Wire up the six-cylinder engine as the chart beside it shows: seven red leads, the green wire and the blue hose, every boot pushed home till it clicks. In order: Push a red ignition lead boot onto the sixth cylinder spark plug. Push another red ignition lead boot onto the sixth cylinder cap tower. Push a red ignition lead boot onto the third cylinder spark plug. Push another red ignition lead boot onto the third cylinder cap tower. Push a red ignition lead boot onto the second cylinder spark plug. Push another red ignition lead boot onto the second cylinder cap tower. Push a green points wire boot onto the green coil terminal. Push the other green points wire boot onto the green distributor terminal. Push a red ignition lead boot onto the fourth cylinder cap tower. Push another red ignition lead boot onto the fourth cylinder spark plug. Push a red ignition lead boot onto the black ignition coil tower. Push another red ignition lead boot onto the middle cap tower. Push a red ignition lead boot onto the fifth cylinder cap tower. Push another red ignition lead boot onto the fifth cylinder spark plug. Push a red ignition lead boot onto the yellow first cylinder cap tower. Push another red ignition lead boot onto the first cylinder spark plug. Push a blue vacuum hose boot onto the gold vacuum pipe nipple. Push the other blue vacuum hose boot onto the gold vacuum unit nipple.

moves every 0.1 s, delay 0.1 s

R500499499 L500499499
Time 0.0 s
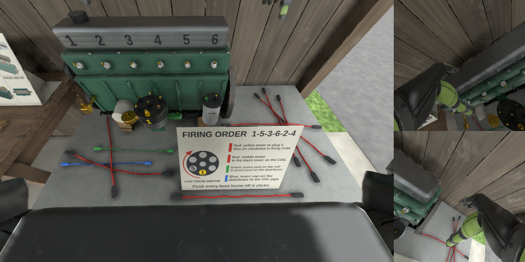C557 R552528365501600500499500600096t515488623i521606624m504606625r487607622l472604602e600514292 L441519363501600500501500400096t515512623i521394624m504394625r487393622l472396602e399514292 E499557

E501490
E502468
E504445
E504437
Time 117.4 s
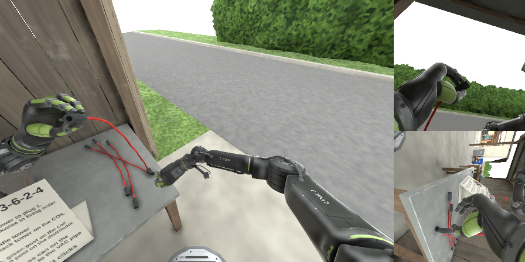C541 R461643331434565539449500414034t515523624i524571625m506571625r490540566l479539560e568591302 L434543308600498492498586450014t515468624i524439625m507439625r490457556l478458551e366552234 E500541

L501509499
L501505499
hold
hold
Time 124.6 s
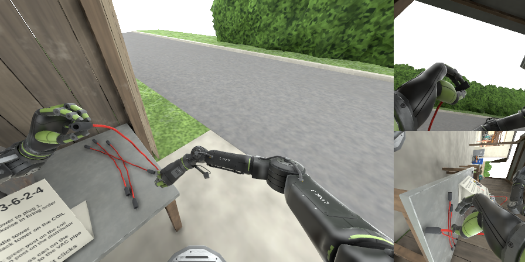C541 R461643331434565539449500414034t515523624i524571625m506571625r490540566l479539560e568591302 L434547309600498492497586450014t515469624i523439625m506439625r490457556l478458551e366552235 E500541

hold
hold
Lt501479493m500507497
hold
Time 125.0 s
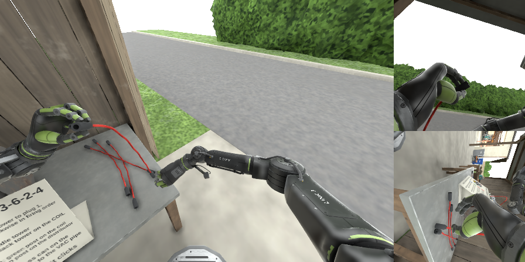C541 R461643331434565539449500414034t515523624i524571625m506571625r490540566l479539560e568591302 L434547309600498492497586450014t515468624i523439625m506439625r490457556l478458551e366552235 E500541

hold
hold
hold
hold
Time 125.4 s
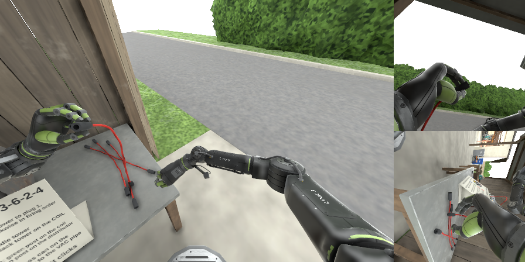C541 R461643331434565539449500414034t515523624i524571625m506571625r490540566l479539560e568591302 L434547309600498492497586450014t515468624i523439625m506439625r490457556l478458551e366552235 E500541

hold
hold
hold
hold
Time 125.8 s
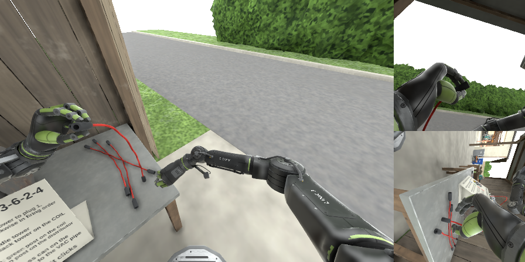C541 R461643331434565539449500414034t515523624i524571625m506571625r490540566l479539560e568591302 L434547309600498492497586450014t515468624i523439625m506439625r490457556l478458551e366552235 E500541

hold
hold
hold
hold
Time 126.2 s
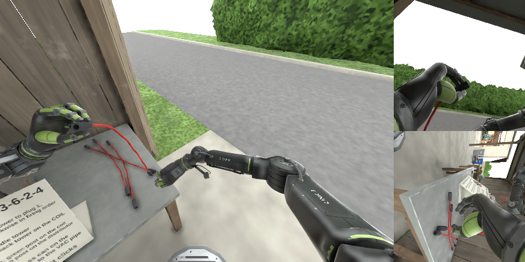C541 R461643331434565539449500414034t515523624i524571625m506571625r490540566l479539560e568591302 L434547309600498492497586450014t515468624i523439625m506439625r490457556l478458551e366552235 E500541

hold
hold
hold
hold
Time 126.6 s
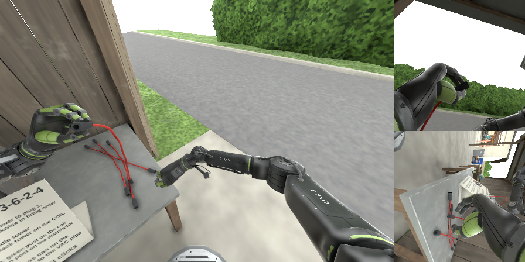C541 R461643331434565539449500414034t515523624i524571625m506571625r490540566l479539560e568591302 L434547309600498492497586450014t515468624i523439625m506439625r490457556l478458551e366552235 E500541

hold
hold
hold
hold
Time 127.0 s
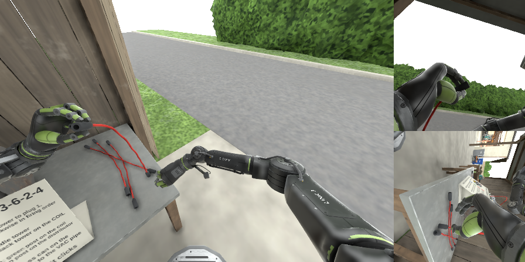C541 R461643331434565539449500414034t515523624i524571625m506571625r490540566l479539560e568591302 L434547309600498492497586450014t515468624i523439625m506439625r490457556l478458551e366552235 E500541

hold
hold
hold
hold
